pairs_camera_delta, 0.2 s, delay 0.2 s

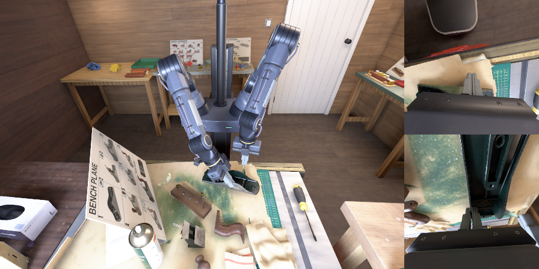R 122 204 773, 57 76 32, 34 -57 74, 3. L 194 125 851, 4 80 60, 94 17 -30, 0. Base. Camera 670, -5 -80 -59

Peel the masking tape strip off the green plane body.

R: position x=-1 y=+0 z=-1 rotation rx=+0.0 ry=+0.2 rz=+0.1 grip=+1 | L: position x=-32 y=-34 z=-1 rotation rx=+0.2 ry=+0.0 rz=+0.0 grip=+2 | base forward=+0 left=+0 turn_left=+0.0
